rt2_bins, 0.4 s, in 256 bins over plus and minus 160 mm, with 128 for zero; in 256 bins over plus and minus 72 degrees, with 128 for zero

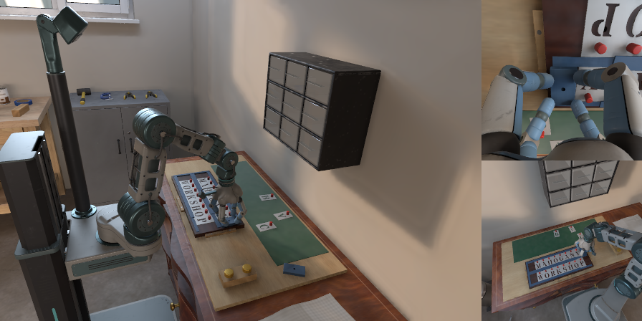R 453 -60 56, 10 2 -99, 69 72 9, 45, tips 0 -29 155, 36 0 156, 0 34 158, -30 0 159. Base. Camera 91 -989 775, 36 83 -43, 93 -37 4

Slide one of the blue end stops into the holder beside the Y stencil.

0 129 142 127 128 130 128 208 128 128 128 128 128 128 128 128 128 128 128 128 128 128 128
